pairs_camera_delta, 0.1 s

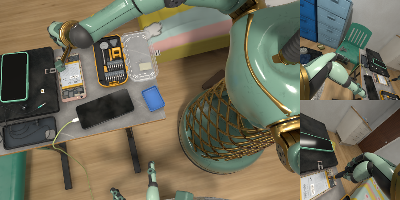R -240 -155 823, -9 26 96, -70 -70 12, 5, tips 12 30 104, 20 49 105, 5 47 105. L -35 166 619, -38 -64 67, 78 -61 -14, 81, tips 13 10 103, 18 -89 104, 3 -89 105. Camera 853, 0 -30 -95

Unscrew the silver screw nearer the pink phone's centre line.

R: position x=+0 y=+0 z=+1 grip=-5 thumb thumb_x=+1 thumb_y=+9 thumb_z=-3 index index_x=-1 index_y=-6 index_z=-2 middle middle_x=+0 middle_y=-4 middle_z=-2 | L: position x=+0 y=+0 z=+0
